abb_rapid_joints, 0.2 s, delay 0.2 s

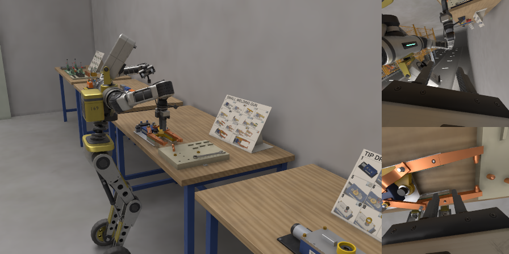R joints 118 44 -120 130 -80 70 71, 326 -151 966, 0 1 -100, 14 -99 -1, 31. L joints 125 77 -114 100 4 80 74, 354 216 1243, -20 -98 -6, 88 -21 43, 56. Torso joints 417. Base. Camera -375 -2223 1664, 38 88 -30, 92 -39 0
T_ROB_R: MoveAbsJ [118.0,43.8,-120.0,129.7,-80.1,69.8,71.0], vmax, fine, tool0;
T_ROB_R: g_MoveTo 31.4;
T_ROB_L: MoveAbsJ [124.6,77.0,-114.1,100.0,3.8,80.1,73.8], vmax, fine, tool0;
T_ROB_L: g_MoveTo 55.9;
Set_torso [417.5];
Set_base [0.0,0.0,0.0];

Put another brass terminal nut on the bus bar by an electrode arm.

T_ROB_R: MoveAbsJ [119.2,59.9,-123.8,132.9,-84.9,74.5,42.9], vmax, fine, tool0;
